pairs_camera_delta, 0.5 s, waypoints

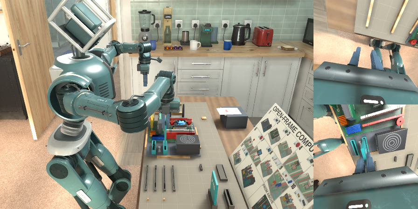R 37 88 1083, 0 91 42, 100 1 -1, 6. L -66 -125 1496, 0 91 42, -2 42 -91, 31. Base. Camera 683, 0 -91 -42

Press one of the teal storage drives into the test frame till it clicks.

R: position x=+0 y=+10 z=+5 rotation rx=-0.3 ry=+0.0 rz=-0.4 grip=-6 | L: position x=+0 y=+0 z=+0 rotation rx=+0.1 ry=+0.4 rz=+0.5 | base forward=+0 left=+0 turn_left=+0.0
